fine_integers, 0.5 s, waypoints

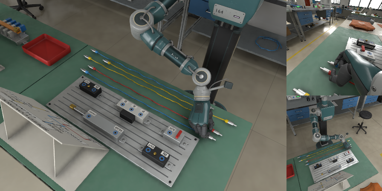R 518 177 7, -1 50 -87, 100 7 3, 5, tips 17 31 106, 18 60 105, 6 43 74, -10 40 66, -21 39 60. Base. Camera 1082 217 782, -56 -35 -75, -56 83 3
51771,17723,717,-18564,-20084,-5285,510,1743,3123,10623,1850,5956,10526,593,4311,7407,-980,4015,6625,-2144,3902,5967,0,0,0

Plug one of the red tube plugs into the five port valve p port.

51296,17769,243,-18053,-20232,-4830,43,1747,3715,10590,1932,5357,10760,684,4329,7445,-996,3961,6641,-2079,3868,6037,-1,-19,0
